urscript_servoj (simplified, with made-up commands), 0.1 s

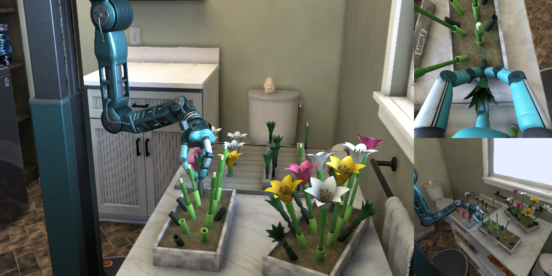R joints 21 -7 118 -48 -51 -154, 388 -271 86, 13 -62 -78, -65 54 -54, 6, tips 0 -12 150, 10 6 150, -9 5 150. Torso joints 673. Base. Camera 527 -1429 585, -10 94 -32, 99 10 0
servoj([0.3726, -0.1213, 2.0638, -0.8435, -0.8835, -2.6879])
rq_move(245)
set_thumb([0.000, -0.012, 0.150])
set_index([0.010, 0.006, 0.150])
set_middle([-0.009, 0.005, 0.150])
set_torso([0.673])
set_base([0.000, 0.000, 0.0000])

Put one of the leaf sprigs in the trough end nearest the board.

servoj([0.3749, -0.1194, 2.0611, -0.8400, -0.8839, -2.6907])
rq_move(255)
set_thumb([0.000, -0.011, 0.150])
set_index([0.009, 0.005, 0.149])
set_middle([-0.008, 0.004, 0.149])
set_base([0.000, 0.000, -0.0002])
